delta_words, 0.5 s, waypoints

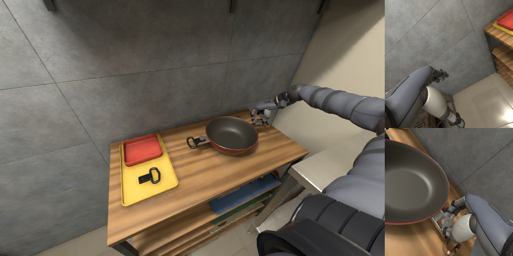R 347 433 589, 1 100 0, -70 1 71, 16, tips 15 32 124, 24 62 125, 6 64 125, -10 43 56, -22 42 50. L -535 271 -20, 0 100 0, 45 0 -89, 96, tips 15 12 123, 21 -106 124, 4 -106 125, -13 -107 122, -28 -104 102. Base. Head -27 39. Camera 528, 0 63 78, 100 0 0

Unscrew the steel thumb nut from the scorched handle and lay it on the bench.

R left 1 ccw 10 open 3t500497500i500502500m500503500r500499500l500500500 L right 0 B500500500
